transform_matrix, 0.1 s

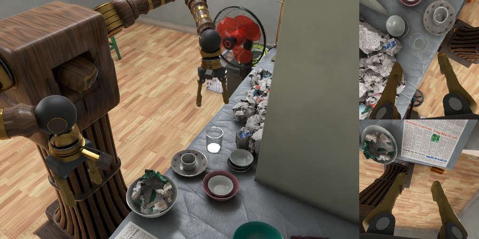R 428 -250 275, 0 0 -100, 0 -100 0, 60. L 435 310 182, 21 -23 -95, -74 -67 0, 82. Camera 886 -481 829, -47 62 -63, 81 58 -4
right matrix: 1.000 0.001 0.003 0.428 0.001 -1.000 -0.001 -0.250 0.003 0.001 -1.000 0.275; gripper: 0.060
left matrix: 0.638 -0.742 0.207 0.435 -0.705 -0.670 -0.231 0.310 0.310 0.002 -0.951 0.182; gripper: 0.082

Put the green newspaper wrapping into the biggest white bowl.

done
